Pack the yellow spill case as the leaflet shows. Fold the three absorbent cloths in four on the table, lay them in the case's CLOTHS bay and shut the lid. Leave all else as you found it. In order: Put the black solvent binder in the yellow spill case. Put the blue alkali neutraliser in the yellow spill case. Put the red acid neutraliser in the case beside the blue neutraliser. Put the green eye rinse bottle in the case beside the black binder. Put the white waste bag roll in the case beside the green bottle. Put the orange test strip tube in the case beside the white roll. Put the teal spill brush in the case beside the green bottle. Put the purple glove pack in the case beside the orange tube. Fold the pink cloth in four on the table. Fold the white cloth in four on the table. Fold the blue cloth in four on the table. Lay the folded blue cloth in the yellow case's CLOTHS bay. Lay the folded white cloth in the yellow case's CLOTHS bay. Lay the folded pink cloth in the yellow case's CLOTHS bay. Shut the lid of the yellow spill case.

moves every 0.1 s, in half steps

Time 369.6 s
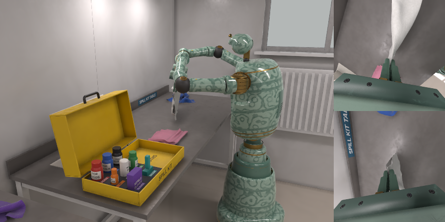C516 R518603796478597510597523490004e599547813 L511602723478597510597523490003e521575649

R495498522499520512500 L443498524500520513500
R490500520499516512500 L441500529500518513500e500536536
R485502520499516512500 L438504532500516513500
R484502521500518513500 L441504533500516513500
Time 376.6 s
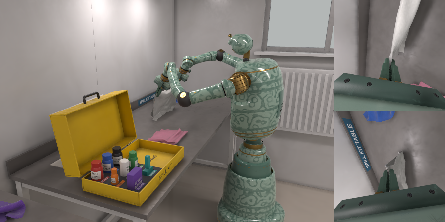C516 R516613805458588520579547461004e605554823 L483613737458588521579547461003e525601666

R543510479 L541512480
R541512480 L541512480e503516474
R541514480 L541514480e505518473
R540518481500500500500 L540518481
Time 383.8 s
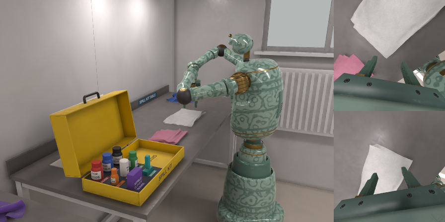C516 R547628785500600500599500515066e605545818 L538628714500600500599500515066e523591645

hold
hold
hold
R489504496500494500500 L505504506500494500500
R479508493500488500503 L508508512500486500503
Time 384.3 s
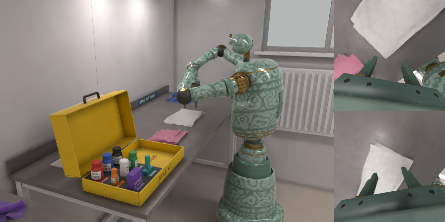C516 R546629784500600500598500518066e604545818 L538629715500600500598500518066e523591646

R468512489500480500500 L511514517500480500500
R461514488500476500503 L514516520500474500500e500510522
R455518484500472500500 L516518523500472500500e501510529
R452520483501470502500 L517518525500470500504e500508527
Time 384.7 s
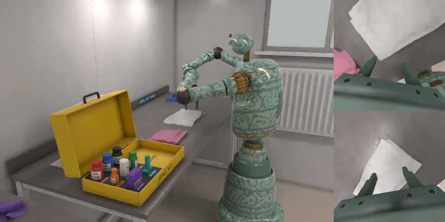C516 R537632782501600500593499537070e597549813 L541632720500600500593500537073e522592651

R452520483499470503500 L517518525501470502500
R453518485499470503504 L517518525501470502500
R452518483501470502500 L516518528500470500500
R455520482500470500503 L516520528500470500504
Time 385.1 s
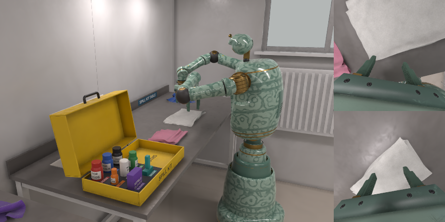C516 R526637778500600500582499557077e589555806 L544637726500600500582500557077e522593657

R462522476500470500500 L516522532500470500500
R469522473499470503503 L516522537500470500503e507514537
R475522468499470503500 L515522540503470501500
R479524466501470502500 L516524541503470501503
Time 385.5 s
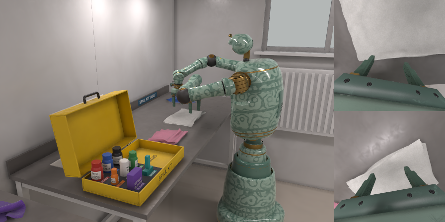C516 R520642772500600500567500574080e583561798 L548642734500600500567500574083e524595665

R481526465501470502500 L517524543500470500500
R481526465501470502505 L515526544500470500500
R482528469500472500500 L512528539501474502500
R485532474500476500500 L512532530503476501500
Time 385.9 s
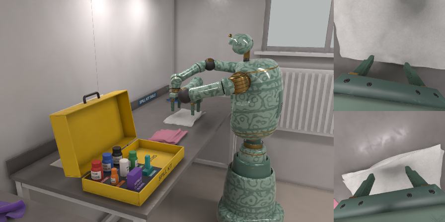C516 R515648765501600500550500587085e579567791 L550648743500600499549501587083e526597674

R492536484501486502500 L507536519502486499500e513532514
R498538492 L502538508500496500503e512536503
R499532498 L501532502
R500524500 L502522499
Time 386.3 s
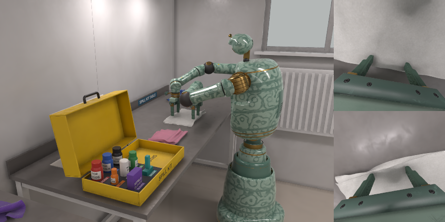C516 R515656764500600500546500589085e577573788 L551656745500600499546501589086e528603676

R502512499 L502512499
L502504499500500500497
L502498499500500500496
hold
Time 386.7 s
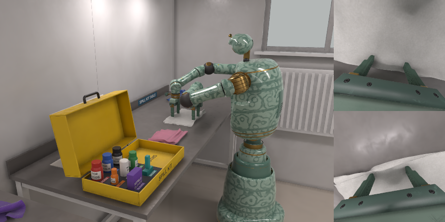C516 R515657763500600500546500589085e577574787 L551657745500600499546500589082e529604676

L500500500500500500503
hold
R500500500
L502498499
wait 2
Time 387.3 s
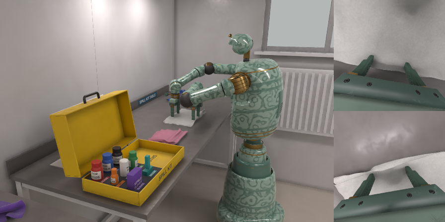C516 R515657763500600500546500589085e577574787 L551657744500600499546500589085e529604676

R502502499 L500502500
R502504499 L500504500
R500504500 L502506499
R500504500 L502506499
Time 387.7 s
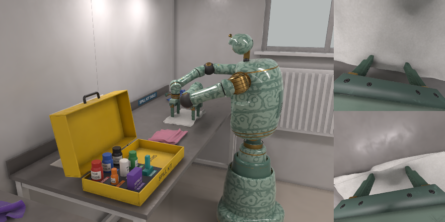C516 R515657763500600500546500589085e577575787 L551657745500600500546500589085e529605676

L502506499
R500502500
R500504500 L500504500
hold
R500506500
L500506500
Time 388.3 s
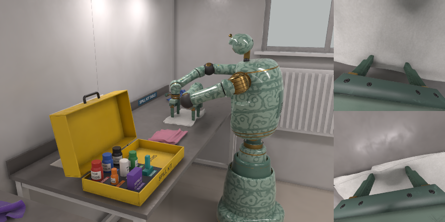C516 R515658763500600500546500589085e577575787 L551658745500600500546500589085e529605676

hold
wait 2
R501506502499500498495 L499506498498500501496
hold
L499506498498500501497
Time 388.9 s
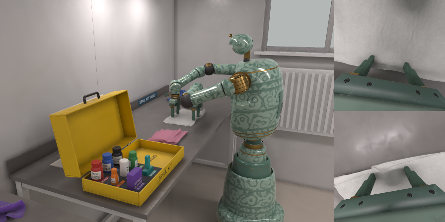C516 R515658764500600500546500589080e577575787 L551658745500600500546500589078e529605675

R500506500500500500500
hold
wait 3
L499506498498500501503
hold
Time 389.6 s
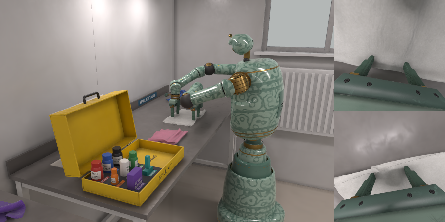C516 R515658764500600500546500589080e577575787 L551658745500600500546500589081e529606675

hold
L499506498498500501497
hold
hold
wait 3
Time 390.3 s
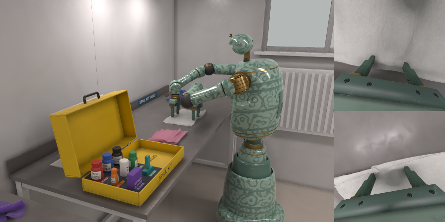C516 R515658764500600500546500589080e577575787 L551658745500600501546500589078e529606675

L499506498498500501503
hold
L500506500498500501497
hold
